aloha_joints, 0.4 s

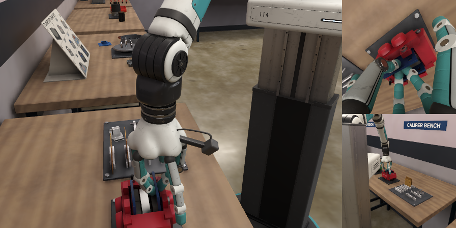R joints 0 62 74 -4 41 44, 713 -10 106, 4 -5 -100, 75 -66 6, 2, tips 0 -7 146, 89 -29 145, 6 8 148, -6 8 147, -89 -29 145. Torso joints 913. Base. Camera 1065 306 499, -70 -55 -45, -61 79 -1
[0.000, 1.084, 1.290, -0.068, 0.724, 0.770, 0.01, 0.000, -0.007, 0.146, 0.089, -0.029, 0.145, 0.006, 0.008, 0.148, -0.006, 0.008, 0.147, -0.089, -0.029, 0.145, 0.913, 0.000, 0.000, 0.000]

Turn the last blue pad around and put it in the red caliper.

[0.002, 1.115, 1.274, -0.069, 0.707, 0.770, 0.07, 0.001, 0.015, 0.129, 0.089, -0.029, 0.145, -0.005, -0.007, 0.137, 0.008, -0.013, 0.129, -0.089, -0.029, 0.145, 0.913, 0.000, 0.000, 0.000]
